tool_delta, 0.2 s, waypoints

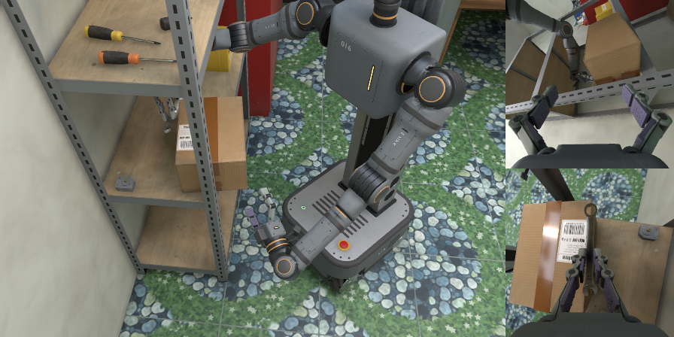R -293 999 1034, 23 81 -54, -97 21 -11, 13. L -19 1099 771, -39 -18 90, -38 93 3, 106. Camera 1812, -2 78 63, 100 2 0

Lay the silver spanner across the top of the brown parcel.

R505439507516495502487 L500500500500500500500
